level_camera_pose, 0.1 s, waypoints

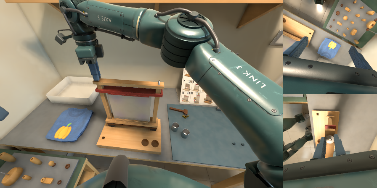R -180 227 373, -1 100 0, -15 0 99, 22. L -340 168 122, 0 100 0, -99 0 -17, 110. Base. Camera 608, 0 66 75, 100 0 0
R455557343499600500485500599022 L415542280500600500401500483110 B500500500

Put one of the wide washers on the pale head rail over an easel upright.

R455559343500600500485500599020
